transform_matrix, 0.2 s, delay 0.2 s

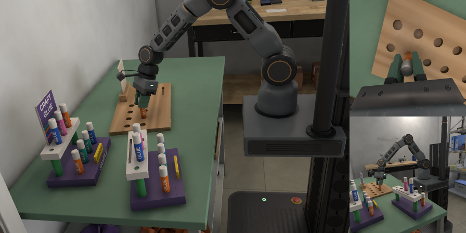R 564 15 79, 28 25 -93, 65 -76 0, 20. Base. Camera 197 1151 678, 18 -85 -49, -98 -15 -10
matrix: 0.702 0.654 0.281 0.564 0.606 -0.756 0.247 0.015 0.374 -0.003 -0.928 0.079; gripper: 0.020
base: 0.000 0.000 0.000

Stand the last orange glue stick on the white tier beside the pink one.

matrix: 0.703 0.653 0.282 0.564 0.604 -0.757 0.249 0.019 0.376 -0.004 -0.927 0.099; gripper: 0.017
